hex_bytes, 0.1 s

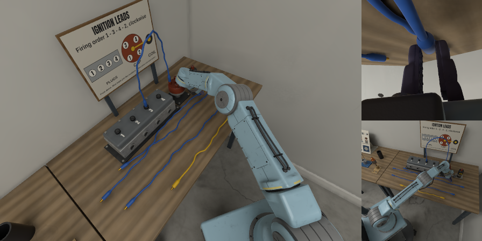R 80 668 718, 46 83 31, -52 -3 85, 14. Base. Camera 711, -5 79 61, 100 6 0

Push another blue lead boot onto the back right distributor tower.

7D88177827F48678B0FFF800800800
